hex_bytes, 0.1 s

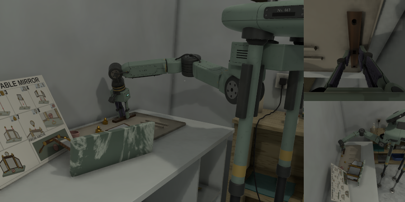R -121 399 1523, 18 94 30, -86 0 51, 24. Base. Camera 428, 1 21 98, 100 -5 0

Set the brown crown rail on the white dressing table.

800800800800800800E74800800800
